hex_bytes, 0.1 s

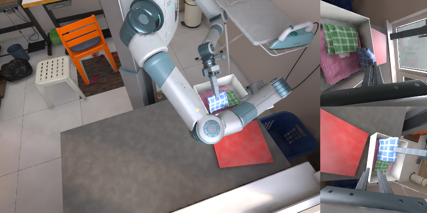R 388 857 543, -12 93 36, -28 -37 88, 30. L 261 892 622, 23 65 -73, 20 -76 -62, 4. Base. Camera 1048, -6 85 53, 100 7 0

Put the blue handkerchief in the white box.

800800800800800800C3E8077B2810800800800F59800800800
